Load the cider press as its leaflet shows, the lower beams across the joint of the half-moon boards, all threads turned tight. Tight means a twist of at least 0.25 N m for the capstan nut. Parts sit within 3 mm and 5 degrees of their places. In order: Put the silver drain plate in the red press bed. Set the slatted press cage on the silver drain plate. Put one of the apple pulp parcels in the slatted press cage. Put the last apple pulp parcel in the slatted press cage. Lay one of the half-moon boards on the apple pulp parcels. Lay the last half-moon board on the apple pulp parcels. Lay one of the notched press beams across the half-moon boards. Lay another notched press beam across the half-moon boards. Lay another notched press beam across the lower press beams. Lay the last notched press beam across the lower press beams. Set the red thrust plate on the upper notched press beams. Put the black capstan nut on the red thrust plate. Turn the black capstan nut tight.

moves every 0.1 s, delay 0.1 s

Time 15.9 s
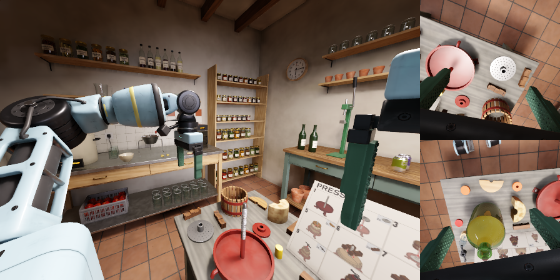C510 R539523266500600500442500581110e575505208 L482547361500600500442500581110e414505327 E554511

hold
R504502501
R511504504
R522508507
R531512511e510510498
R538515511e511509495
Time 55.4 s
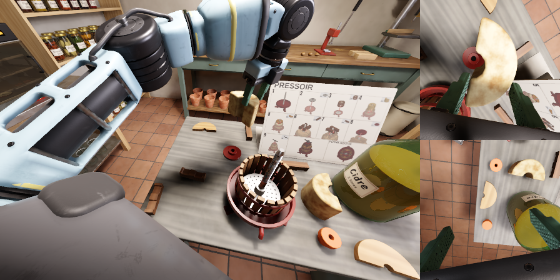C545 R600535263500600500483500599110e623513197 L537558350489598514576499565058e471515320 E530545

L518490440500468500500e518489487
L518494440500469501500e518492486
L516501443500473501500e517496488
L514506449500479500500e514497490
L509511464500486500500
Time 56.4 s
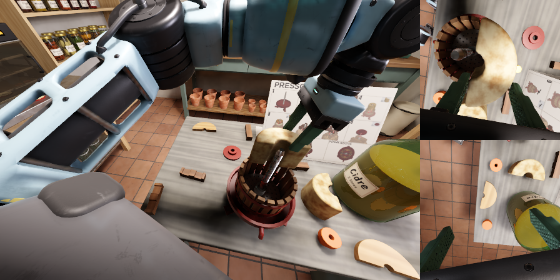C545 R600535263500600500483500599110e623513197 L548560310482598503518500598058e480512314 E530545

L497499494
L494500489
L493500489
L494501492501501501500
L496503495
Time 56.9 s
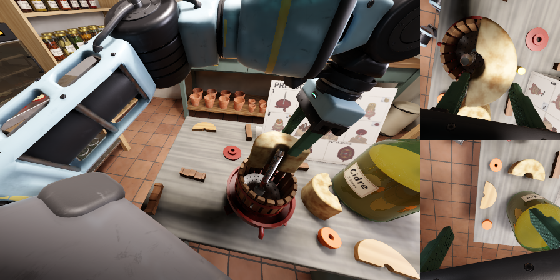C545 R600535263500600500483500599110e623513197 L545560306482598503518500598058e478512315 E530545

L499505498
L500509500
L500513500
L500516500
L500518500
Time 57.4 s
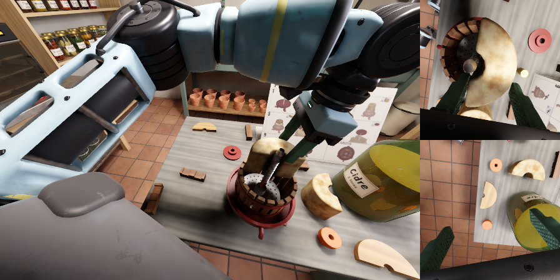C545 R600535263500600500483500599110e623513197 L545566305482598504519499598058e478515316 E530545

L500524500e501509503
L500528500e500512504
L500523500e501511503
L500516500e500508502
L500511499e500505501
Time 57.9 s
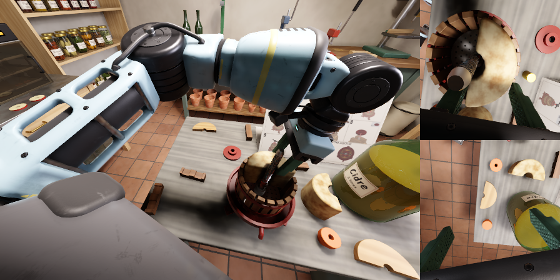C545 R600536263500600500483500599110e623513197 L545579305482598504519499598058e479521318 E530545

L499508498e499503501
L499503499e498502501
Le499500500
hold
hold
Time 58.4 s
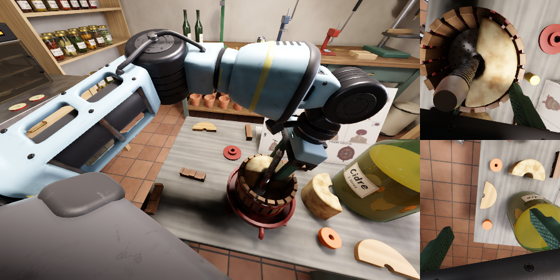C545 R600535263500600500483500599110e623513197 L544582305482598504519499598058e479522318 E530545

L500500500500500500512
hold
hold
hold
hold
hold
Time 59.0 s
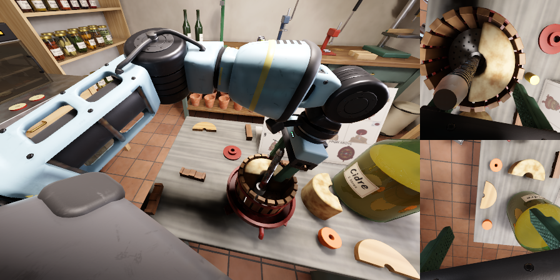C545 R600535263500600500483500599110e623513197 L544582305482598504519499598070e479522318 E530545

R495501508500505500500 L504491502
R490504518500512501496 L507480507
R485510528500521502500 L508471517500500499500
R482515533500529503493 L506468528499500498500e501487496
R482520533501533503500 L497472541499500498500e491488501
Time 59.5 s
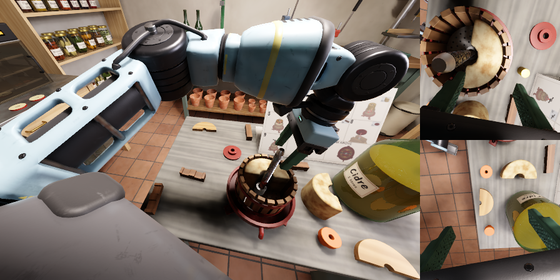C545 R594539274497600500513500599099e620512207 L548570312483599503519500598070e480518316 E530545

R484524529501534502494 L485480550500500498500
R487527525501535502500 L474487552500500497500
R489528522502535503493 L467490549499500496500
R490530518503535503500e500505506 L461493544499500497500e460498515
R492531515503535502493 L456495538500500497500
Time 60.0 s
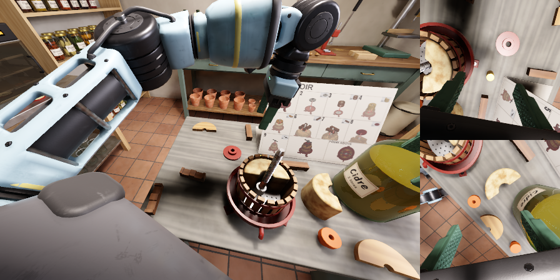C545 R587554288494600505572500570086e618515214 L534563339489599502519500598070e464516323 E530545

R494532513503535502500 L451496531500500496500
R495535511503535501500 L446498526499500497500
R496537509503535501500 L443499518499500497500e442503507
R497539508504535501500 L442501511500500497500e439502502
R498540505504533500500 L441502504500499497500e438506498
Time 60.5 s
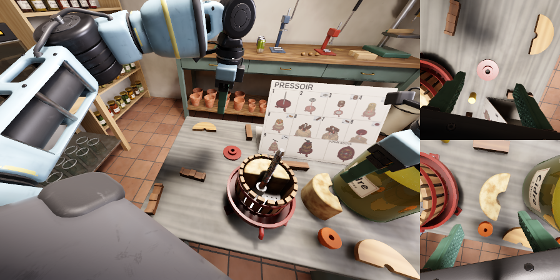C545 R584574294498599514599500510079e619520217 L504562352496600501519500598070e433518329 E530545

R499540503503530500500 L442504498499500497500e440510494
R500534502502522500500 L445506493499500498500e444511490
R500524501501513500500 L452507490499500499500e452511488
R500512500 L465508490499500499500e464510489
R501503500500502500500 L478509492e476509492
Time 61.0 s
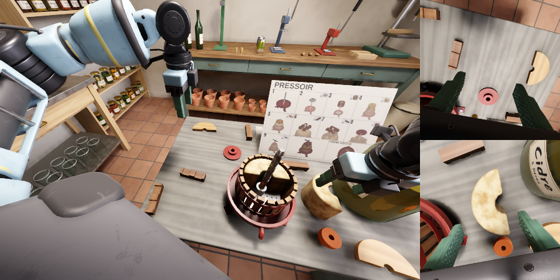C545 R584589295504599517597500476079e620525219 L477565348500600500519500598070e405524324 E530545

R501499500 L490505496e490503496
hold
hold
hold
R499508498
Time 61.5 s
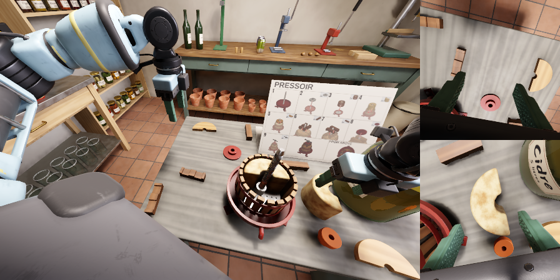C545 R584589295504599517597500475079e620525219 L474566347500600500519500598070e402524323 E530545

R498517496 L500501500
R498521497e501506501
R499521498e500504502
R499517499e500505502
R500513499e501507501
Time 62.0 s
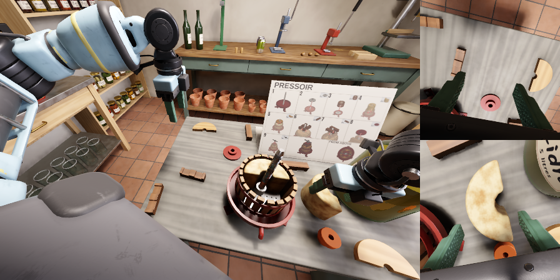C545 R583599293504599516597500475079e620528220 L474567347500600500519500598070e402525323 E530545

R500507500 L500499500
R500502501501500500500
hold
R500499500500500500460
R500499500500500500460
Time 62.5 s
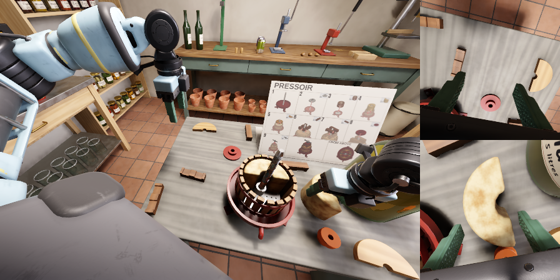C545 R583601294504598517597500475074e620530220 L474567348500600500519500598070e402525323 E530545

R500500500500500500460
R500500500500500500460
R500500500500500500490
R500500500500500500490
R500500500500500500490
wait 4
R500490500
R500478500500499500500
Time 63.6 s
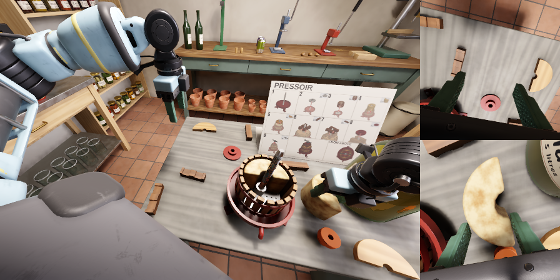C545 R583601293504598517597500475058e620530220 L474567348500600500519500598070e402525323 E530545

R499462500500495500500
R498452497500489499500
R496446489501481499500
R493447479501473500500e504481476
R489453469500468501500e505484472
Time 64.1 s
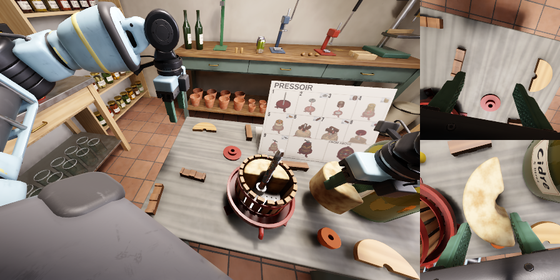C545 R582578290501599517600500497058e621520212 L474567348500600500519500598070e402525323 E530545

R484459464500465500500e505489473
R478464463501464500500e504492477
R472469465500464500500e501492486
R464474474500464500500e496490501
R456480485500464501500e492489515
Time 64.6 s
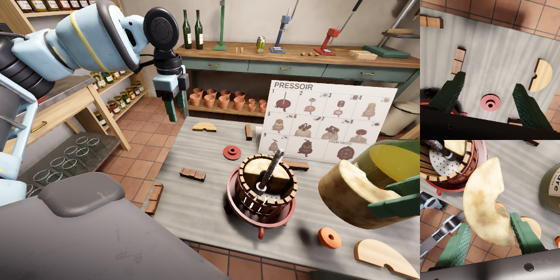C545 R570558271490599514580500560058e622515204 L474567348500600500519500598070e402525323 E530545

R451488503500464501500e485490535
R450495520500465500500e478493550
R456502531500470500500e475499553
R466507533500476501500e477503544
R480510526501483501500
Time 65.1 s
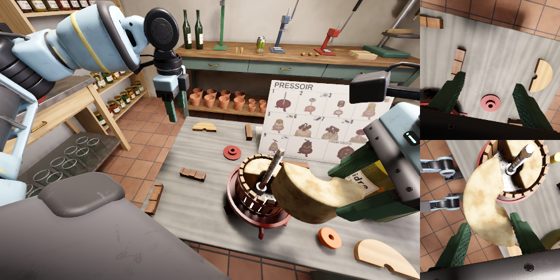C545 R546555278484599504530501595058e611512227 L474567347500600500519500598070e402524323 E530545

R491511517501491501500
R498507509501496501500
R500502503
R500499500500500500500
hold
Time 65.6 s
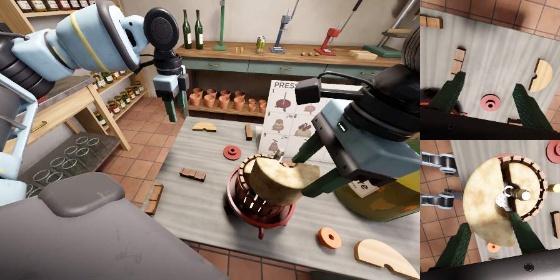C545 R542559285482598503517500599058e608514232 L474567347500600500519500598070e402524323 E530545

R500499501
R499500506
R498500511
R498500513500499501500
R499501512
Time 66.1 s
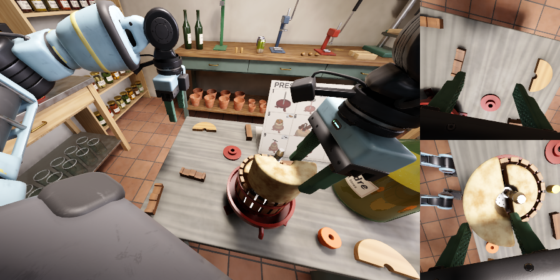C545 R542559288483598503517500599058e607515234 L474567347500600500519500598070e402525323 E530545

R500503507
R500505502
R500508500
R500512499
R500516499
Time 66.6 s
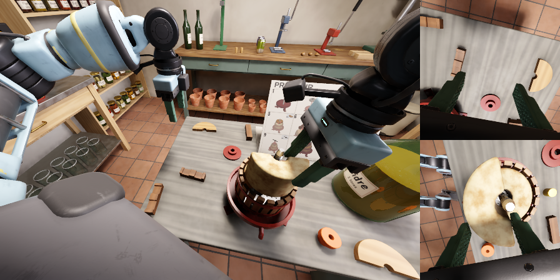C545 R542562291482598502516500599058e607517236 L474567347500600500519500598070e402525323 E530545

R500519500
R500524500
R500528500
R500524499e502509501
R499517500
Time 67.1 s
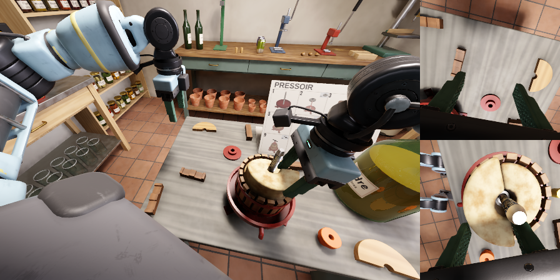C545 R542576291482598502516501599058e608524237 L474567347500600500519500598070e402524323 E530545

R499512500
R499508500
R500504500
hold
hold
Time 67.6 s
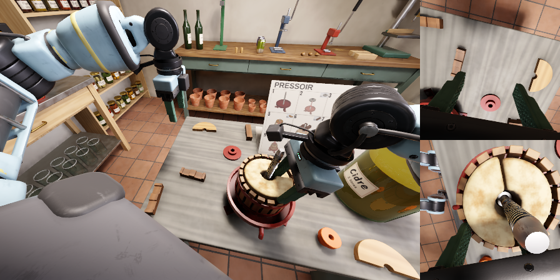C545 R541581291482598502516500599058e608526237 L474567347500600500519500598070e402525323 E530545

R500500500500500500512
hold
hold
hold
hold
hold
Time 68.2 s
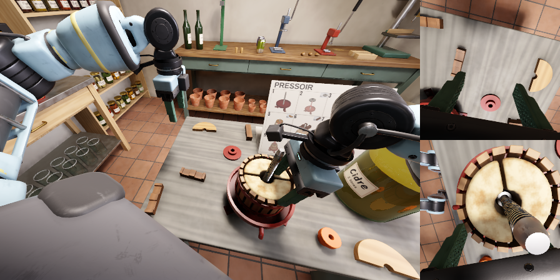C545 R541581291482598502516500599070e608526237 L474567347500600500519500598070e402525323 E530545

R503491496 L501493505500500499500
R508482490 L503486512
R521477483500500498500 L507487525500499498500
R534478477500500497500 L512494539499498497504
R544483474499500496500e522491461 L514504548499498497500
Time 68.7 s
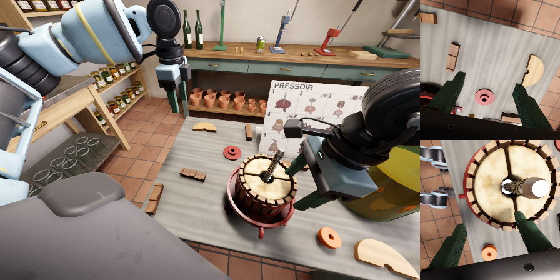C545 R553572282485599503516500599070e614522228 L478562361504600498517501599074e408523325 E530545

R550488472499500495500e522495457 L515513551500499496500
R552491471499500495500e521501455 L514522550500498496503
R553493471499500495500e518503454 L513529547500498496506
R554495472498500495500e515503454 L513537542500498495500
R554497472498500494500 L511544537501498495500
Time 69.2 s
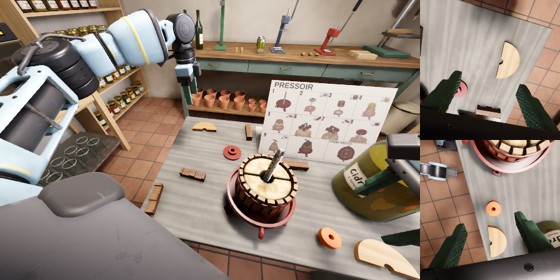C545 R581567267494600501516500599070e624522203 L486577386512599497514501599080e425529331 E530545

R551498474499500495500 L509550529501498495500
R546498477499500496500 L507553522501498496500
R535499482499500497500 L505551514501498496500e511523503
R523500488 L503546508500498497500
R512500494 L501536504500499498500
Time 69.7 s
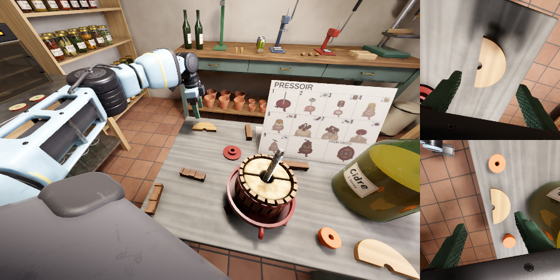C545 R600567257499600500516500599070e627526186 L488601394518598497511501599080e434542333 E530545

R504500499500500499500 L501524502
L500512501
hold
hold
hold
L501508500500499500500
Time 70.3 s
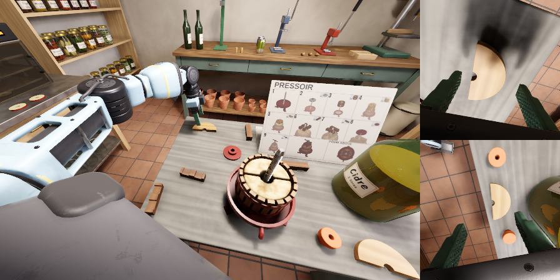C545 R601567257500600500516500599070e627527185 L489608395519598498511500599080e435546333 E530545

L501516499
L501521499
L501520500501500499500
L501517500
L500512500500500500460
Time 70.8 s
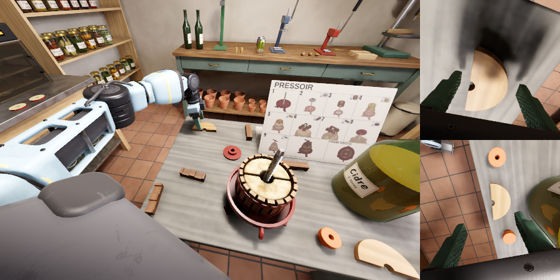C545 R601567257500600500516500599070e627527185 L489617394520598498510500600080e436551332 E530545

L500507500500500500460
L500503501500500500460
L500501500500500500460
L500500500500500500490
L500500500500500500490
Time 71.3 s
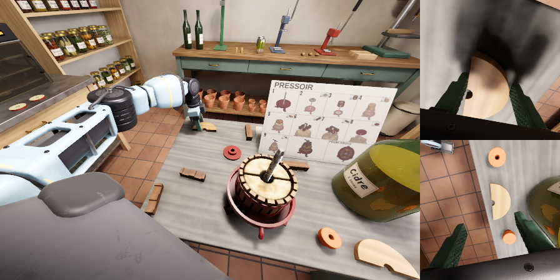C545 R601567257500600500516500599070e627527185 L489619395520598498510500600059e436552332 E530545

L500500500500500500490
hold
hold
L500491500
L500479499e496486502
R500500499 L502465497
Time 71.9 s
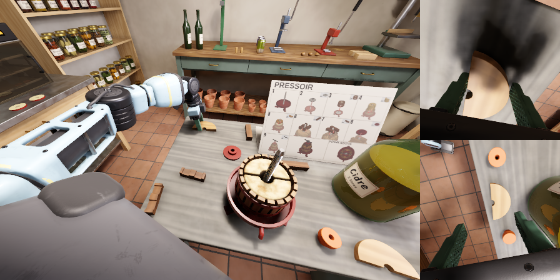C545 R601567257500600500516500599070e627527185 L489615394520598498510500600059e435549332 E530545

L504455493
L508450486500501500500
L513450478
L517455470500501500500e487475498
L521460464499502500500
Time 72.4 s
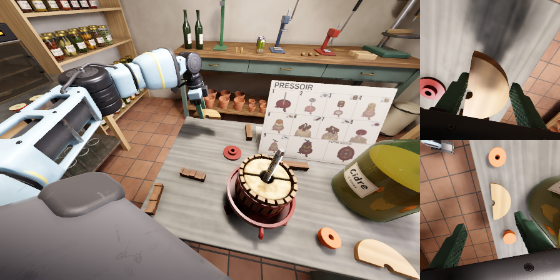C545 R601567256500600500516500599070e627527185 L495590385520598499511499599059e428536332 E530545

L523467459
L526472456499502500500
L527477453e501485498
L528480452500501500500
L528485451500502500500
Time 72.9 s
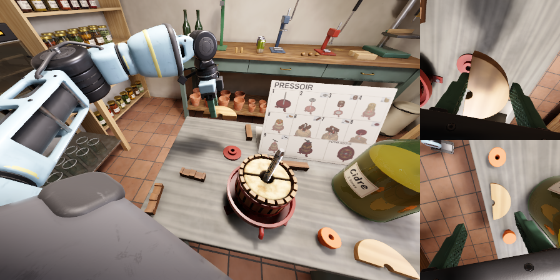C545 R601567257500600500516500599070e627527185 L510575358519598498514499599059e427528331 E530545

L529489450
L529491450e516488499
L529493450499501500500
L528496449500502500500
L528499449500502500500
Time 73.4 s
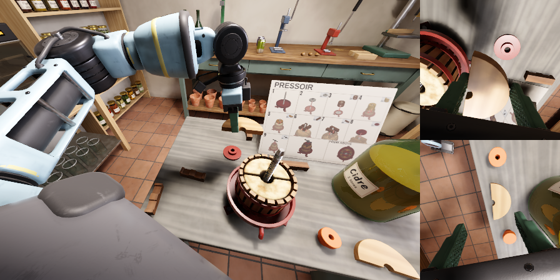C545 R601567256500600500516500599070e627527185 L524571333519598498516499599059e436523330 E530545

L525504453
L521507459e522497498
L513510471e515497498
L506511483499501500500
L502508492
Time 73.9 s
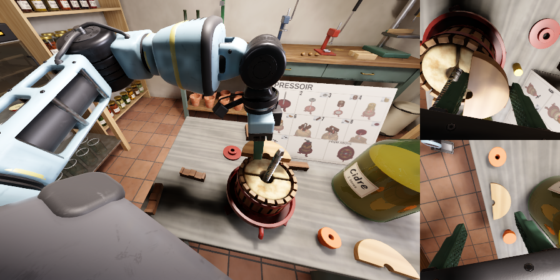C545 R601567256500600500516500599070e627527185 L533575314518598497517500598059e447522329 E530545

hold
hold
hold
L501501495
L502502489
L503503487
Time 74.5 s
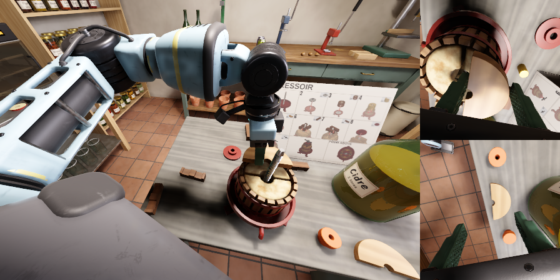C545 R601567256500600500516500599070e627527185 L533576311518598496518500598059e448522329 E530545

L503504490
L501505495
L500507498500500499500
L500507500
L500507500
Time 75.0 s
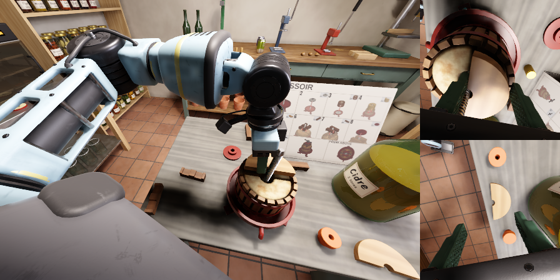C545 R601567256500600500516500599070e627527185 L534579308519598496518500598059e449524330 E530545

L500507500
L500507500
hold
L500501500500500500512
hold
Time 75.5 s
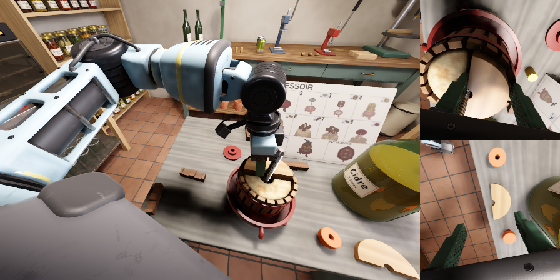C545 R601567256500600500516500599070e627527185 L534582308519598496518500598064e449525330 E530545

hold
hold
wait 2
R505495501 L498491503
R512493503500501501503 L496480506
R521505505500502503500 L494467509e491483497
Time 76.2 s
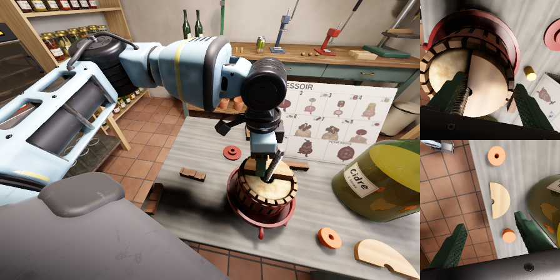C545 R603565257499600501517500599073e627526185 L533578309519598497518500598071e448523330 E530545

R529522506500503504504 L493457512e491478495
R528538506501504505500 L492450514500500501500e491477494
R521548504501505505503 L487450515500500502500
R514553503502505505500e501517493 L471462517501500503500
R509553502502505505500e501516494 L454478518501500505500
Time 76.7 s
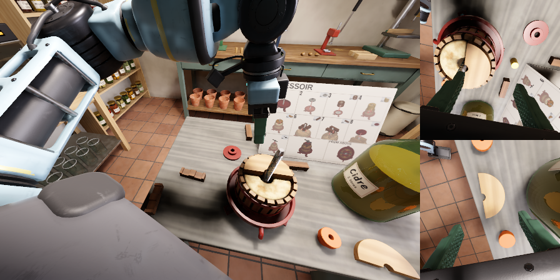C545 R616589260489599503525500597080e628535182 L522553318516599497518500598071e440513327 E530545

R504549502502504505500e501514496 L445490518501500505500
R501544501501503504500e501513498 L443497517501500505500
R501533500501502502500 L443502516501500506500e454508496
R500522500501501501500e500508500 L443505515501500506500e455506493
R500511501 L443511514501500505500
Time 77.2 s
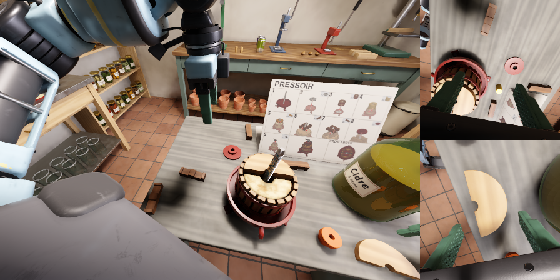C545 R617606261484599505529500596080e629541181 L495552326508600499518499598071e415515325 E530545

R500505499 L445517514500500505500
L453522512500500505500
L462526509501500505500
L477525506
L489520503
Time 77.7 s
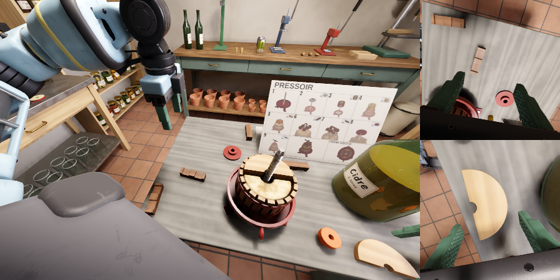C545 R617608260484599505529500596080e629542181 L472563332501600500518500598071e397525321 E530545

L496511501500500501500
hold
L501500500
hold
hold
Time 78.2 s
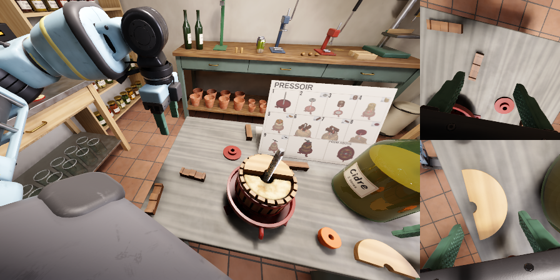C545 R617608260484599505529500596080e629542181 L471566333500600500518500598071e397527321 E530545

hold
R499507501
R499514501500501500500
R499518501
R500518501
R500515500
